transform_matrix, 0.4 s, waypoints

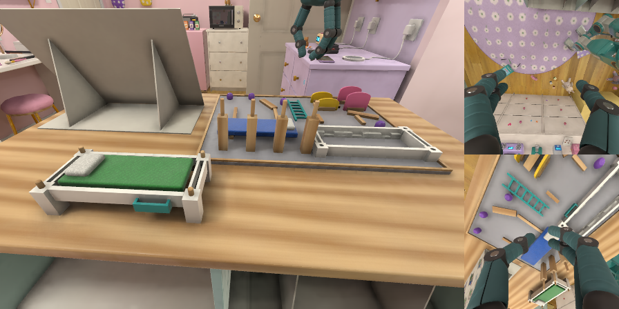R 407 -565 984, 0 0 -100, -99 15 0, 20, tips 0 -19 146, 12 18 147, -12 18 146. L 300 389 1097, 0 0 -100, -76 -65 0, 112, tips 0 66 145, 12 -64 147, -12 -64 147. Base. Head -46 35. Camera 170 -63 1059, 57 -59 -57, -72 -70 0
right matrix: -0.154 -0.988 0.005 0.407 -0.988 0.154 0.005 -0.565 -0.006 -0.004 -1.000 0.984; gripper: 0.020; thumb: 0.000 -0.019 0.146; index: 0.012 0.018 0.147; middle: -0.012 0.018 0.146
left matrix: 0.647 -0.762 0.001 0.300 -0.762 -0.647 -0.001 0.389 0.001 0.000 -1.000 1.097; gripper: 0.112; thumb: 0.000 0.066 0.145; index: 0.012 -0.064 0.147; middle: -0.012 -0.064 0.147
base: 0.000 0.000 0.000
head: -0.797 0.612

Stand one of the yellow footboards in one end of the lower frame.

right matrix: -0.587 -0.810 0.003 0.387 -0.810 0.587 -0.002 -0.660 0.000 -0.003 -1.000 0.949; index: 0.012 0.018 0.146
left matrix: 0.647 -0.763 0.000 0.300 -0.763 -0.647 -0.001 0.389 0.001 0.000 -1.000 1.097; gripper: 0.113; index: 0.012 -0.065 0.147; middle: -0.012 -0.065 0.147
